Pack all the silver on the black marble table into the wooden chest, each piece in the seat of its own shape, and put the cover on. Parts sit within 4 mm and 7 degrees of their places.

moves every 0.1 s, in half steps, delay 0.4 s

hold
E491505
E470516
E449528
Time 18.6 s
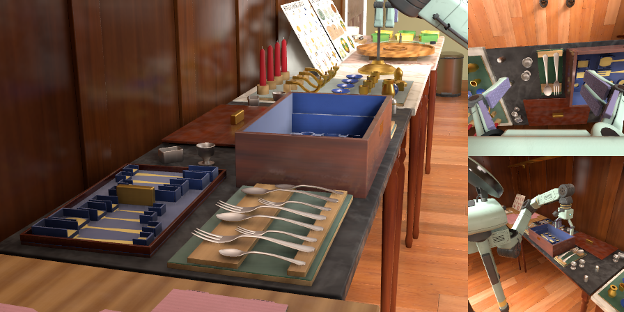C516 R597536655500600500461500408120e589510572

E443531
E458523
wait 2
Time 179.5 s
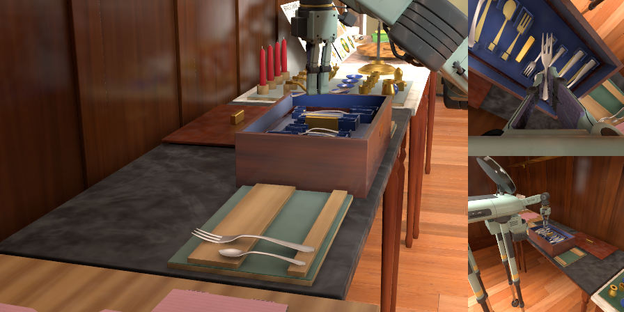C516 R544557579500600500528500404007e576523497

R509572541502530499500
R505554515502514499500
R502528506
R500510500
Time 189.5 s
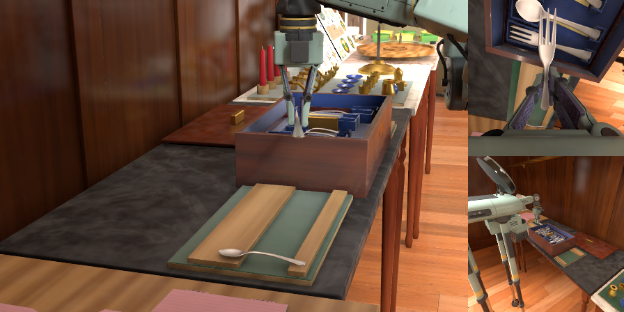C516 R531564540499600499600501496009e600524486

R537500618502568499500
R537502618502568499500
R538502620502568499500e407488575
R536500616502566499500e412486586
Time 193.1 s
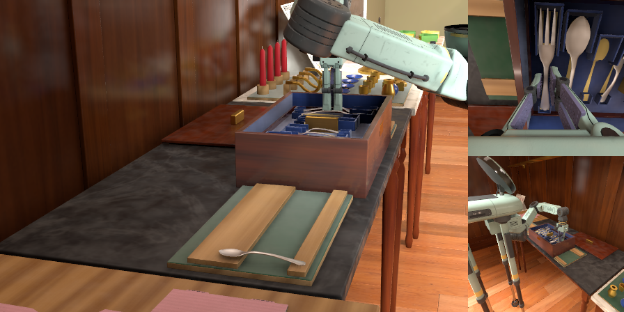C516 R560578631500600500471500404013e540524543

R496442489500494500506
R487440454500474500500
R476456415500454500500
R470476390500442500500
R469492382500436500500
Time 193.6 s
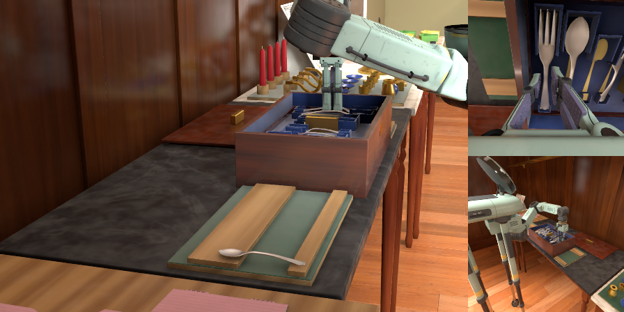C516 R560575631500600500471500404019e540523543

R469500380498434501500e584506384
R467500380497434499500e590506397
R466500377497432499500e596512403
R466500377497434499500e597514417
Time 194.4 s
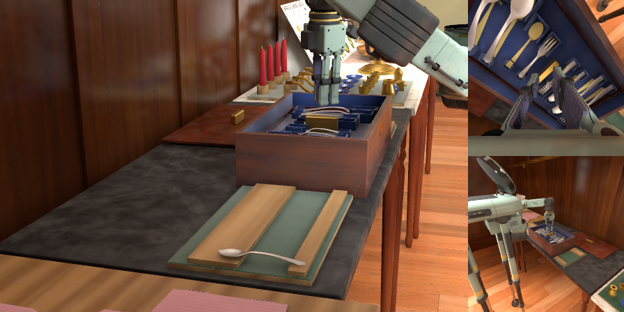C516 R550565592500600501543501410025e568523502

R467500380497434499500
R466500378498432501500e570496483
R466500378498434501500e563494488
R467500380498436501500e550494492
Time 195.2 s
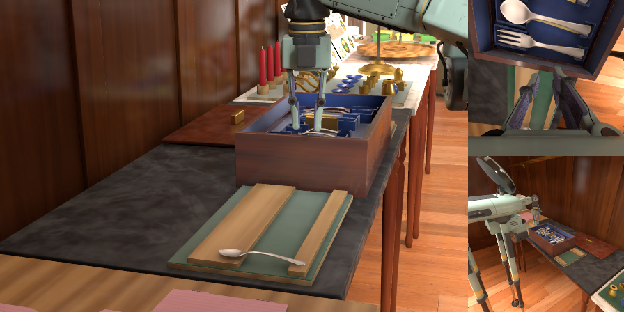C516 R534565536500600501600500493025e605527484

R465502381498434501500
R467502380496434501500
R466502377496434501500
R464508379498434501500
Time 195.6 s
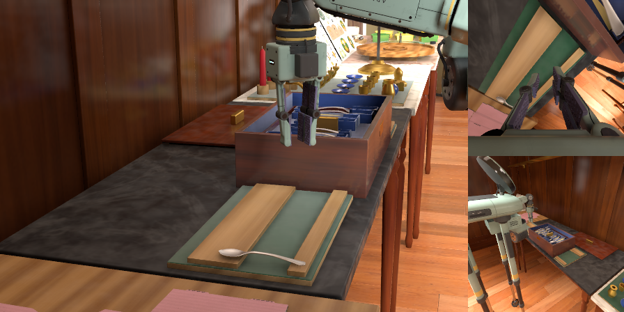C516 R527565510500600501591499542025e611526483

R466534389498438501500
R469560407496448501500
R478578434496464501500
R488580464498482501500
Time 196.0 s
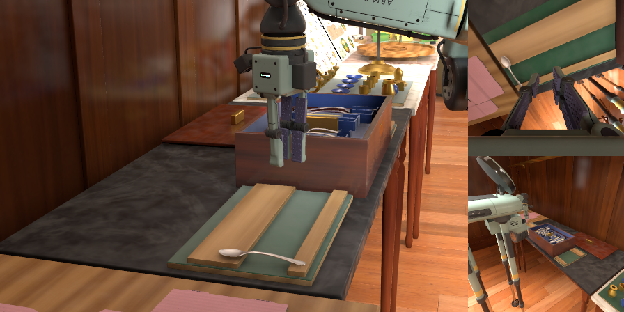C516 R521565487500600501565499576025e608525484

R494556487498494501500
R495528497
R497512503498500501500
R499506503
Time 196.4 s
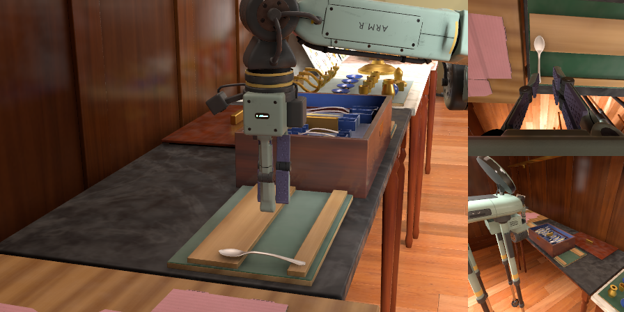C516 R515576463500600501525499597025e601530484

hold
hold
hold
R499508496500506500500
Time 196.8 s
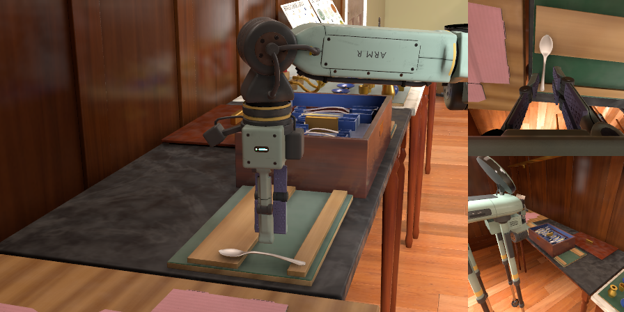C516 R514584462500600500522500597025e601534483

R498516494500512500500
R498524494500510500500
R499530496500506500500
R499528498500504500500
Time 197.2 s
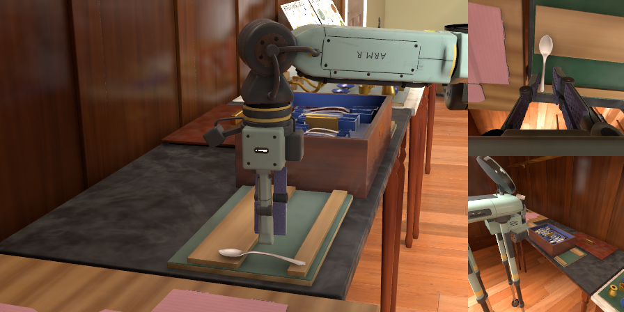C516 R514585462500600500523500597025e601534483

R500518500
R500508500
hold
hold
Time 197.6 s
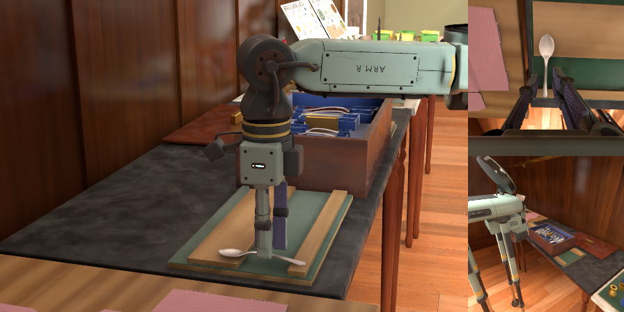C516 R514591461500600500529500596025e601537482

R500500500500500500475
hold
hold
hold
hold
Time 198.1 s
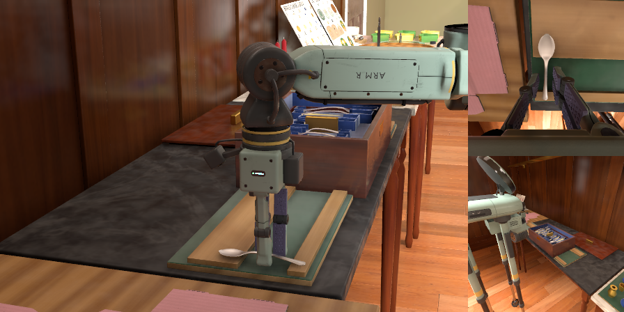C516 R514592461500600500530500595025e601538482

hold
hold
hold
hold
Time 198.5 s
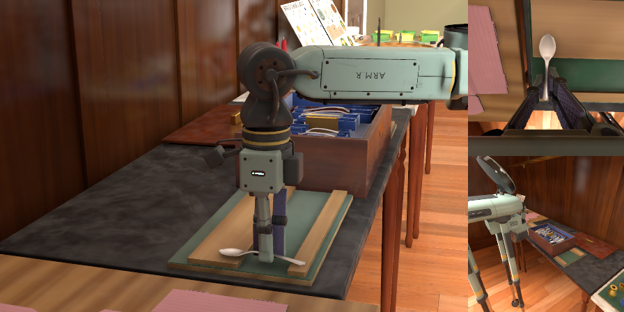C516 R514592461500600500530500595006e601538482

hold
R500486500
R501466502
R501436510500506500500
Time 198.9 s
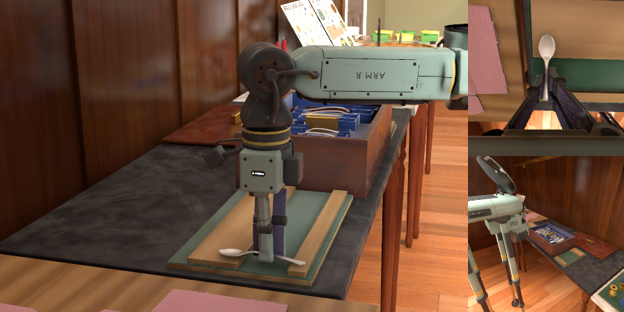C516 R514592461500600500530500595006e601538482

R505414522500514500500
R511406547500528500500
R520410573500544500500
R525434595499556498500
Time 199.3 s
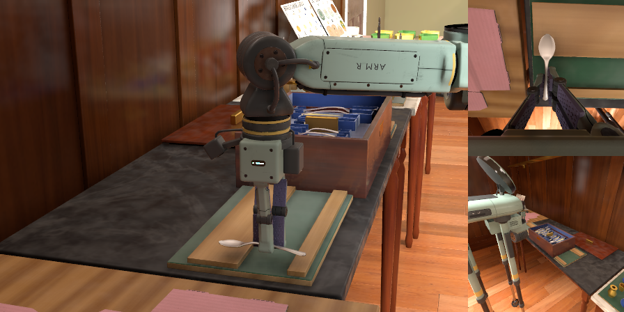C516 R514589461500600500530500595006e601537482

R528462604501564497500
R530484610503568497500
R529494613504568499500
R529500613502568499500
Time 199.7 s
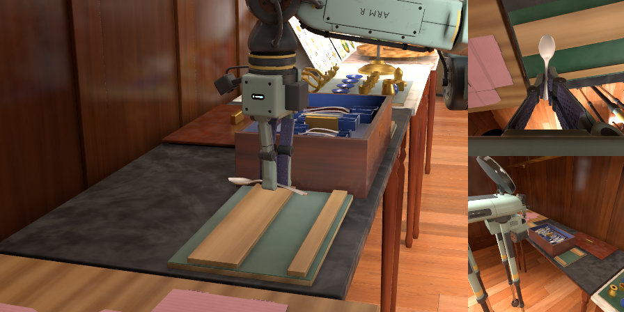C516 R517568473499600499553501585006e604527484

R529502613502568499500
R530502610503566497500
R529502613501568497500
R529502613502568499500
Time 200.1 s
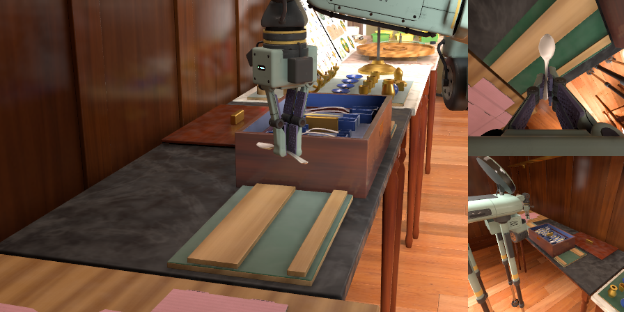C516 R523564497499600499587501549006e609525484

R528502611502566499500
R529502613504568499500
R528500611501568497500e453502509
R528500611501566497500e444498514
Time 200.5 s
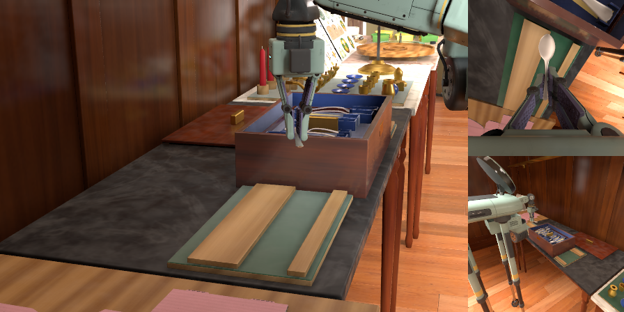C516 R529564521500600499600500501006e609527483

R529500613502568499500e433500520
R529502613502568499500e426502524
R529502615502568499500e416500534
R529500613502566499500e413498541
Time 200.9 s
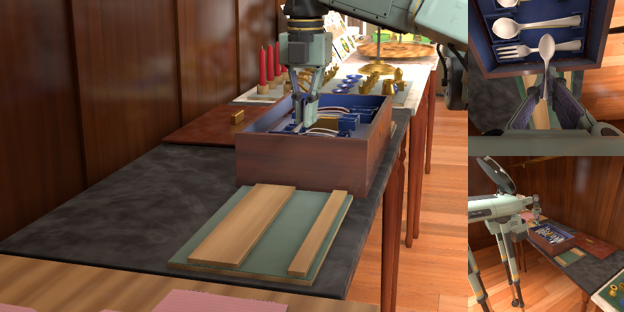C516 R535564541500600499591500458006e600528485

R529500613504568499500e411496550
R528502609501566497500
R529502613502568499500
R528502611502566499500
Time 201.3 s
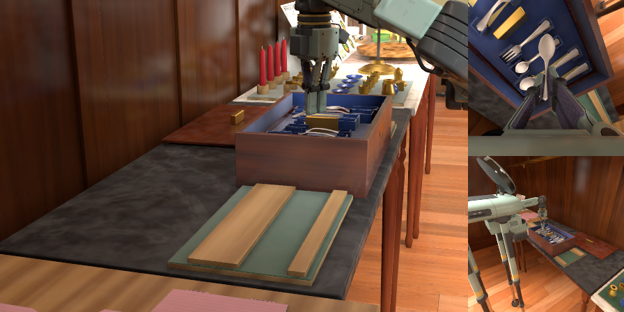C516 R542564569499600499554499416006e585527490

R528504609502566499500
R523526587502552499500e436504574
R517546564502538499500
R507540534502520499500
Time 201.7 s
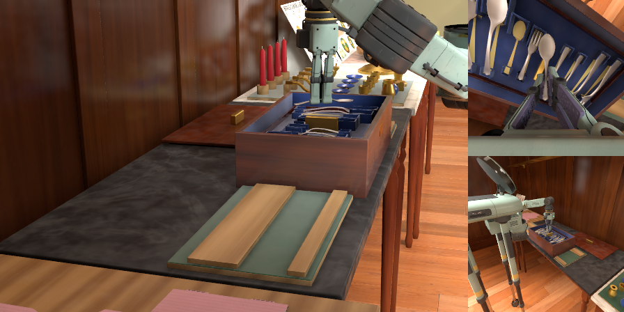C516 R548565592500600499507499400006e565525504

R502524512
R500510500
R499504498
hold
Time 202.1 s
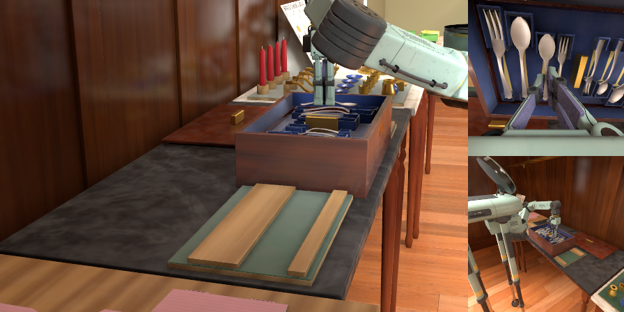C516 R553571610500600499471499404006e550526520

hold
R500500500
hold
R500502500
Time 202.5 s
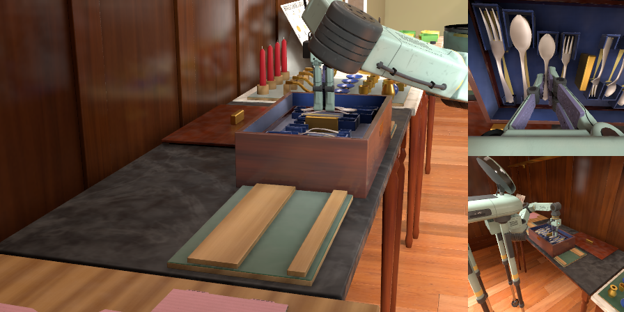C516 R553573610500600500471500404006e549528521

R500506500
R500512500
R500516500
R500516500
R500516500
R500516500
hold
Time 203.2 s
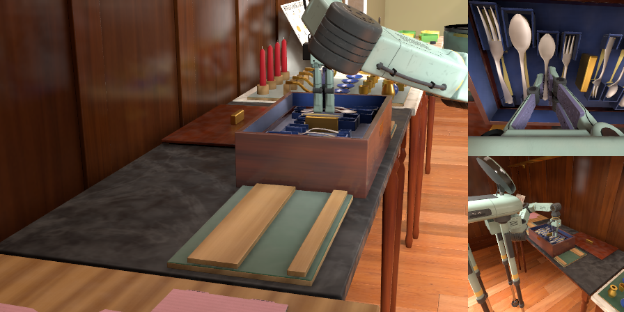C516 R553575610500600500471500404006e548528521

hold
hold
R500500500500502500513
hold
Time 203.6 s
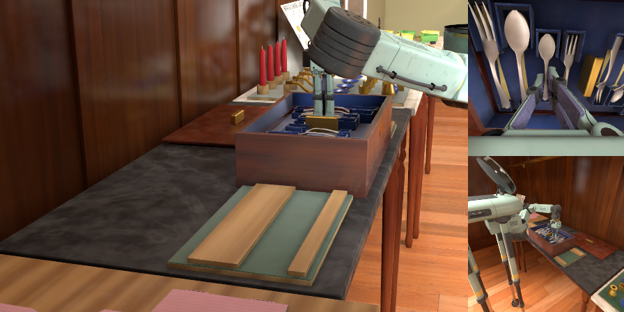C516 R553578610500600500471500404006e548530521

hold
hold
hold
hold
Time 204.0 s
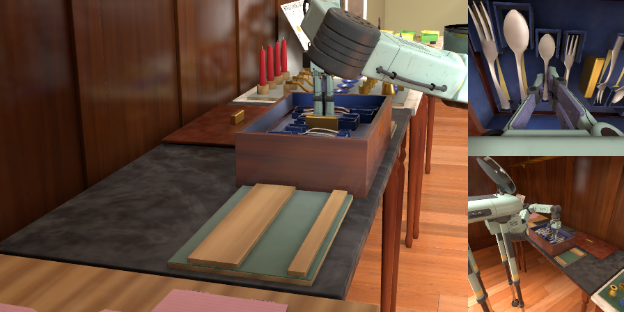C516 R553578610500600500471500404006e548530521

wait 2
R499472503500498500500
R492442509500492500515
R480420528500480500500
R465418547500466500500
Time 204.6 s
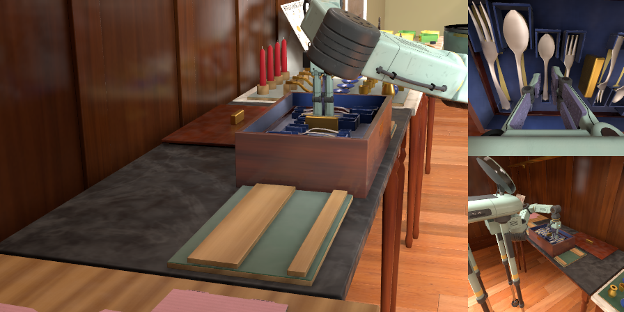C516 R553578610500600500470500405019e548530521

R450440567500452500500
R440466579500442500500e476470582
R433486585500438500500e472484587
R430498588501436502500e469498590
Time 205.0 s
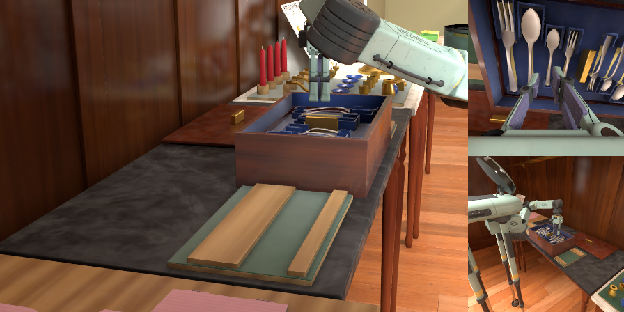C516 R551568613500600500477500403024e548524524

R433502590501436502500e471506592
R434502587501436502500e479502591
R432502588501434502500
R434504587501436504500
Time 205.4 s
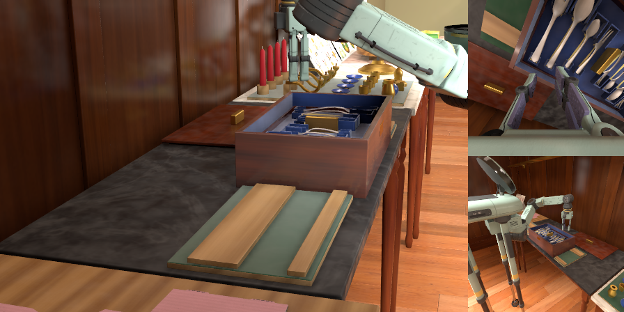C516 R537558631501600500523499403034e544516541

R433512590501436504500
R433526585501438502500
R439552577501442502500
R448578566501452504500
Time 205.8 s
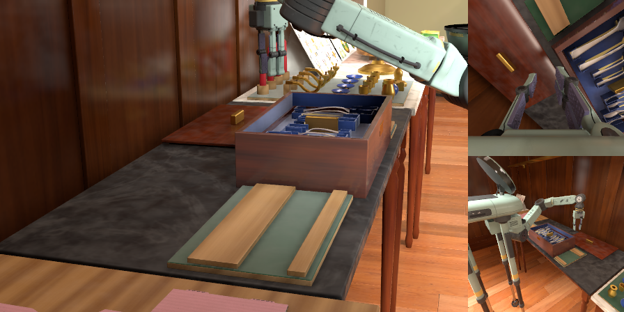C516 R524558648501600500560499420034e540516561

R466590543501468504500
R482586523501482504500
R492558509
R499530503
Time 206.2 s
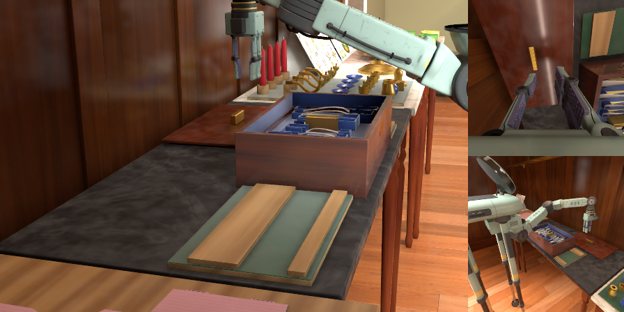C516 R510566667502600500591498459034e539519582

R500512500
R500506500500500500500
hold
R500502500
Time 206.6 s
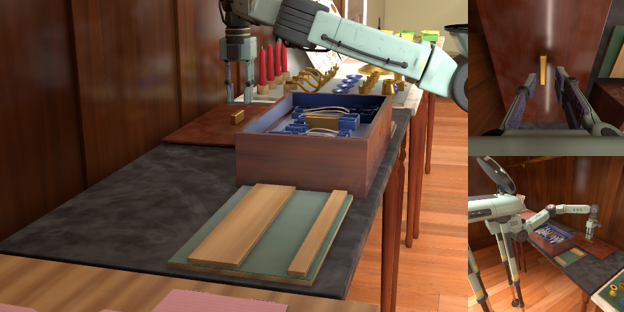C516 R506580672500600500595500470034e537527588

hold
hold
R494514502500502500500
R489530504500506500500
R491540503
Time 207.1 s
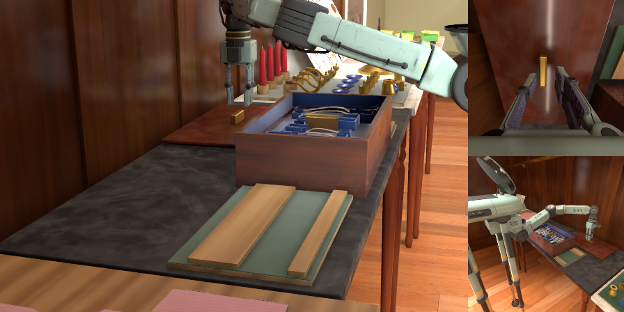C516 R506582672500600500595500470034e537527587

R498540501
R500532500
R500522500
hold
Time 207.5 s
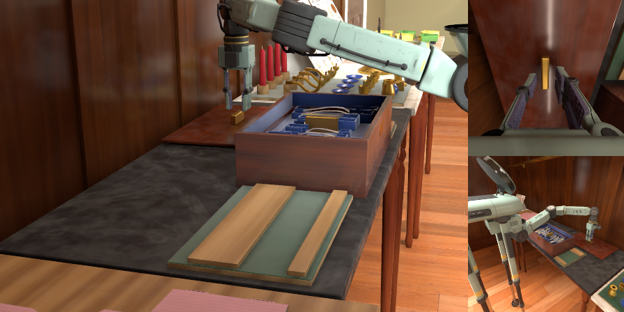C516 R505586673500600500595500468034e537529588

hold
hold
R500500500500500500466
hold
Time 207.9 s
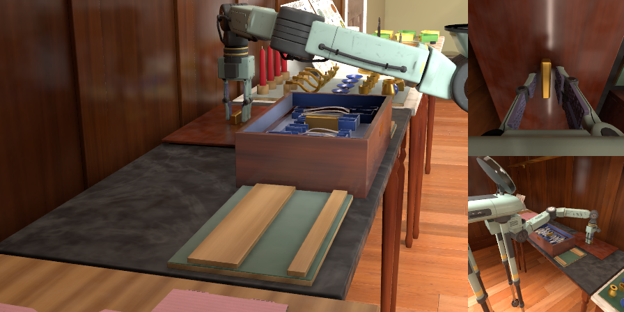C516 R504592673500600500595500468034e535532588

hold
hold
hold
hold
hold
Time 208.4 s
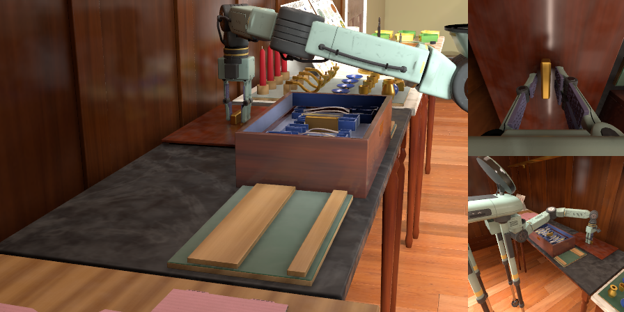C516 R504592673500600500595500468030e535533588

hold
hold
hold
R500486500
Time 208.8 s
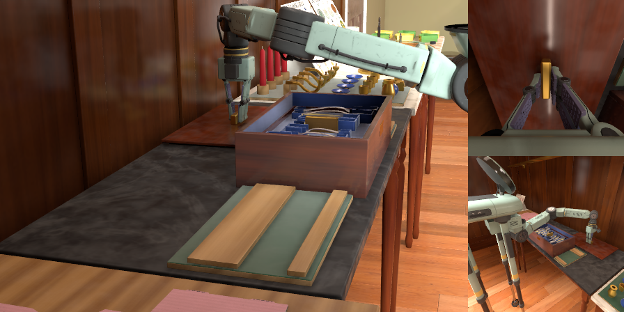C516 R504592673500600500595500468016e535533588

R500470500
R500438500
R500414500
R500398500
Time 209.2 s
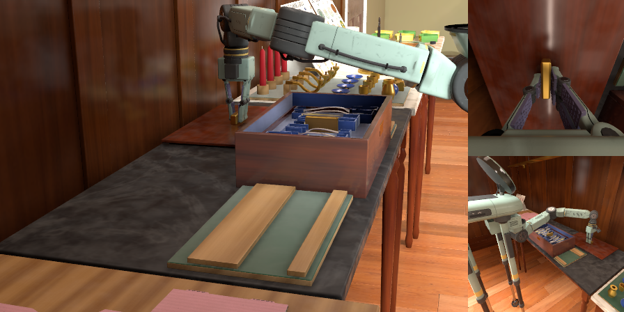C516 R504592673500600500595500468016e535533588

R503398497
R510404484
R517416469
R527436449
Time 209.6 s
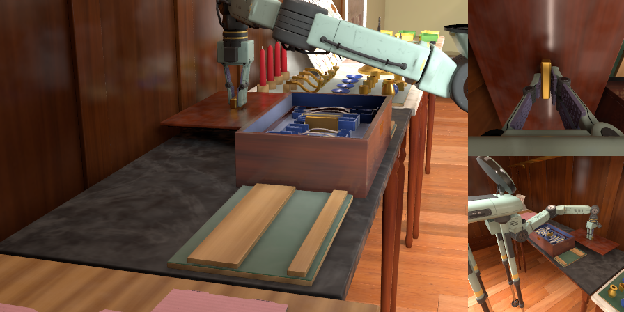C516 R504579672500600500595500468016e537528589

R538456431
R543478420e493492410
R545488418e493504408
R546496417e501500407
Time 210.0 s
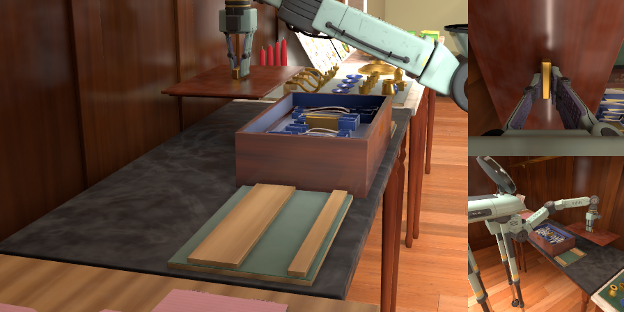C516 R507560668500600500595500468016e540519587

R546496417e512492408
R546496417
R545496418
R546496415
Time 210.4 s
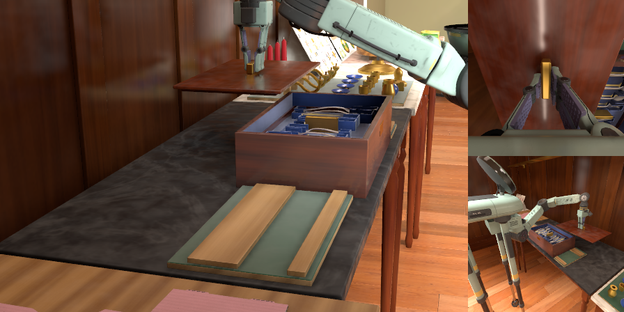C516 R515557653499600500595501468016e540516568

R546496417
R546496417
R546496417
R546496417
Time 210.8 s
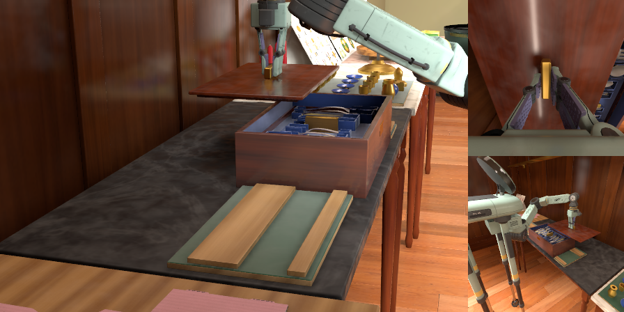C516 R526557633499600500595501468016e543514549

R546496417
R546496417
R545498420
R539508428e551516432
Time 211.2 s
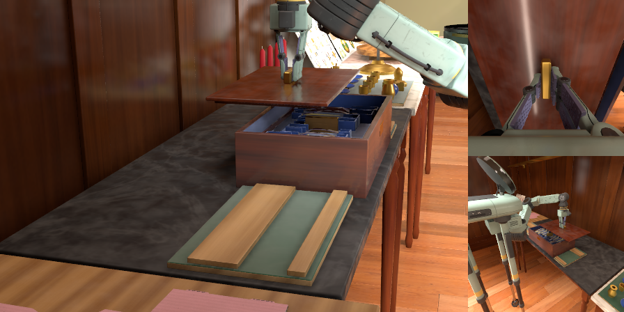C516 R535557618499600500595501468016e549515530

R533518441e550512441
R518518467e529508467
R507512489e509506489
R500506500e499504498
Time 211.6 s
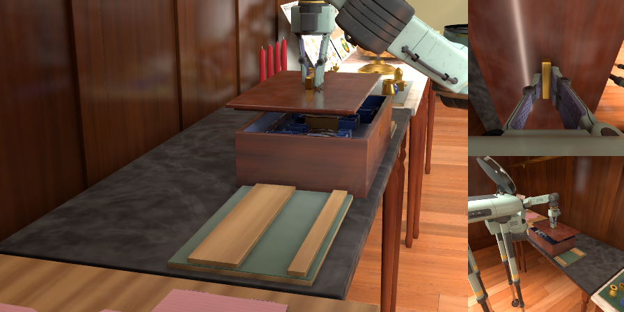C516 R546557598499600500595501467016e559519514

R498502501e499502498
hold
hold
hold
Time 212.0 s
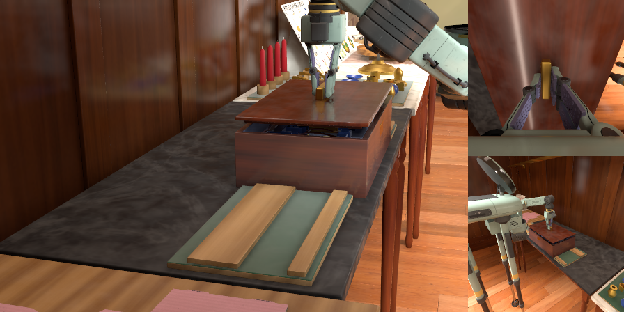C516 R549561592500600500595500468016e566521506

R502502499
R502508499
R500512500
R501510502
R503506501
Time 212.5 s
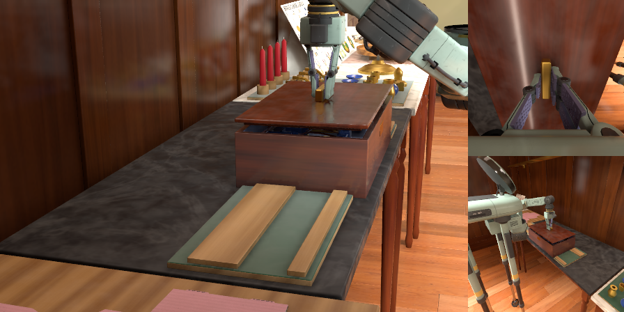C516 R549562592500600500595500468016e566521505

R502502499
hold
hold
hold
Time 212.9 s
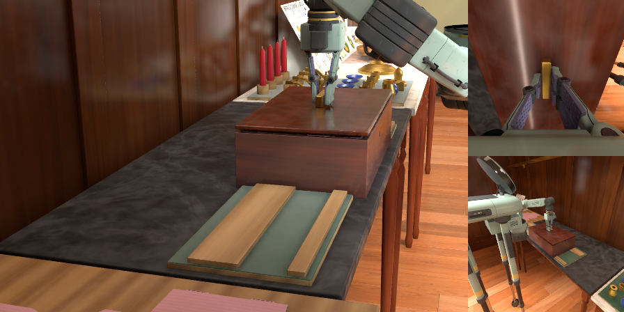C516 R549565592500600500595500468016e565523505

R500498500
R500500500
R500500500
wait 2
R500502500500500500514
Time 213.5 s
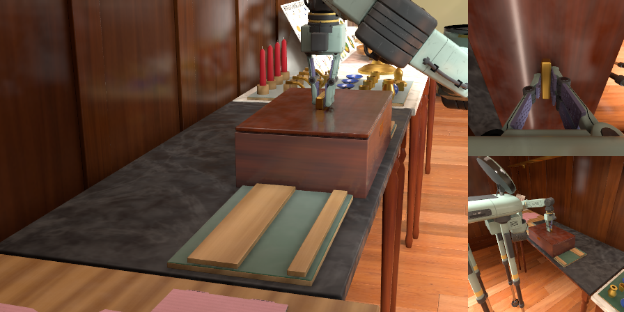C516 R549566592500600500595500468016e565523505

hold
hold
R500500500
hold
hold
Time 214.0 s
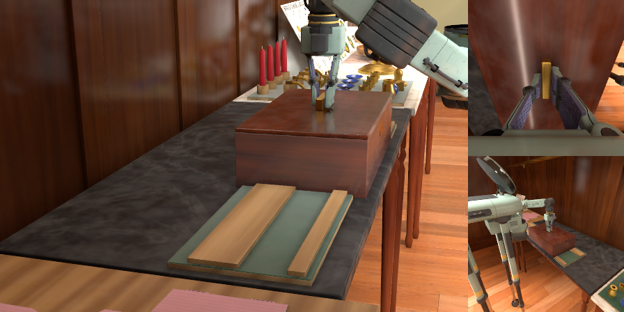C516 R549567592500600500595500468018e565523505

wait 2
R500474500500500500540
R500448500
R500430500
R500424500
